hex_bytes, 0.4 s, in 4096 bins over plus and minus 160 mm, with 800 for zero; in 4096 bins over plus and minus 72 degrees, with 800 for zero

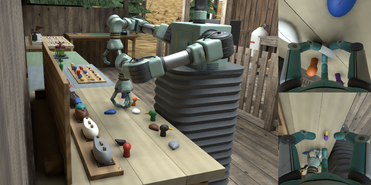R -132 323 1683, 1 100 -1, 100 -1 5, 54, tips 0 -34 135, 30 17 136, -30 18 137. L -64 502 1434, 0 100 0, -98 0 -21, 25, tips 0 22 132, 16 -10 132, -17 -10 133. Base. Camera 507, 1 28 96, 100 -4 0

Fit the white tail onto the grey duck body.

8008008008008008009E7800800800800800800800800800820808668800800800D94800800800800800800800800800800800800
